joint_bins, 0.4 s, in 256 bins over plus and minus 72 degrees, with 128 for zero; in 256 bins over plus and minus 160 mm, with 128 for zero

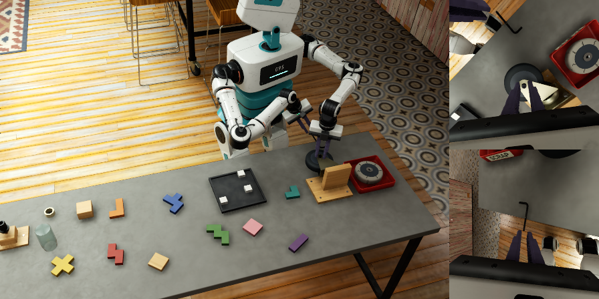R joints 71 20 -84 129 -120 75 123, 305 83 909, 14 48 -87, -25 -83 -50, 15. L joints 94 3 -86 67 -88 95 -165, 506 -26 965, 0 0 -100, 76 65 0, 21. Torso joints 352. Base. Camera 1441 -1108 2342, -60 38 -70, 54 84 0

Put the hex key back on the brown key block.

124 127 125 119 124 122 121 30 135 130 132 129 133 135 128 42 128 128 128 128
